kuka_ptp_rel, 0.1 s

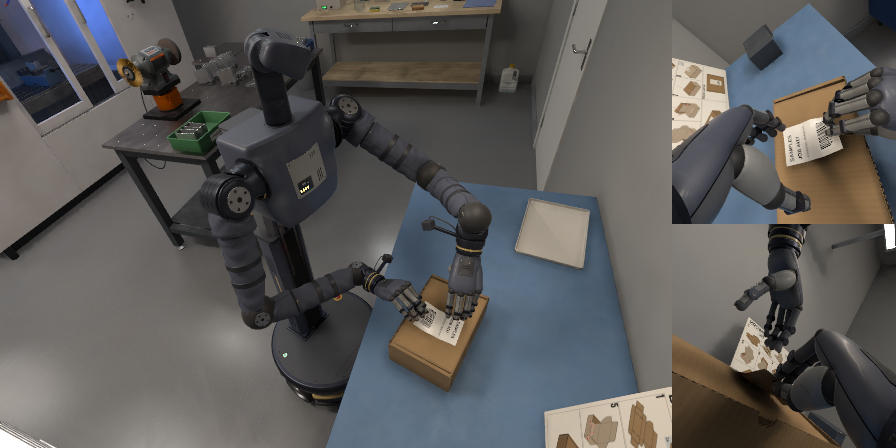R joints 14 19 -68 98 100 74 -84, 506 -44 936, 88 -10 -47, 46 -5 88, 0, tips 15 41 124, 21 51 125, 4 52 125, -13 47 121, -28 49 109. L joints 55 15 -50 81 63 -81 -18, 564 4 992, -10 8 -99, -38 92 11, 87, tips 15 4 124, 21 -98 126, 4 -98 125, -13 -98 122, -27 -95 107. Torso joints 780. Base. Camera 748 -549 1783, -52 52 -67, 77 62 -12

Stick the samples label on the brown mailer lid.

R: PTP_REL {A1 -0.01, A2 0.12, A3 0.04, A4 0.06, A5 0.04, A6 -0.03, A7 0.11}
L: PTP_REL {A1 -1.12, A2 -0.31, A3 -0.51, A4 -1.16, A5 -0.71, A6 1.56, A7 -0.97}
L: GRIP(86.7)
